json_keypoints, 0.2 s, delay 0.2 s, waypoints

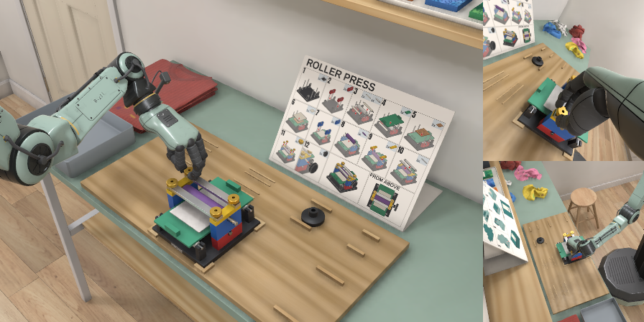R 579 167 148, 4 -9 -99, 30 -95 10, 13, tips 16 41 148, 31 71 149, 8 75 149, -14 51 68. Base. Camera 174 -765 965, 40 67 -62, 84 -54 -4
{"arm": {"points": [574.6, 178.2, 267.0, 574.3, 182.4, 146.0, 584.0, 151.4, 149.3], "thumb": [16.3, 40.9, 147.7], "index": [31.4, 70.6, 148.8], "middle": [7.5, 74.8, 149.2], "ring": [-13.6, 51.4, 67.8]}, "base": [0.0, 0.0, 0.000]}

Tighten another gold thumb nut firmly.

{"arm": {"points": [573.9, 176.8, 268.7, 572.5, 180.7, 147.6, 582.0, 149.8, 150.9], "thumb": [16.1, 40.1, 147.8], "index": [31.4, 71.8, 148.9], "middle": [7.3, 75.6, 149.3], "ring": [-13.5, 50.6, 68.3]}, "base": [0.1, 0.0, 0.000]}
